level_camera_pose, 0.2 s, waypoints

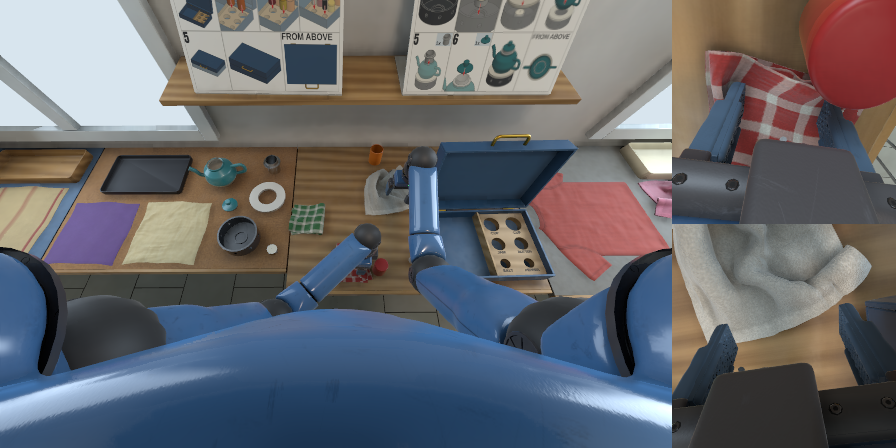R 241 741 515, 0 98 21, 100 0 0, 90. L 88 836 273, 0 100 0, -6 0 -100, 64. Base. Head 0 63. Camera 851, 0 89 45, 100 0 0
R560685379500598521600500500090 L522709318500600500494500400064 B500500500 E500500

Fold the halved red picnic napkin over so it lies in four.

R560685379500598521600500502090 L521702318500600500494500400064
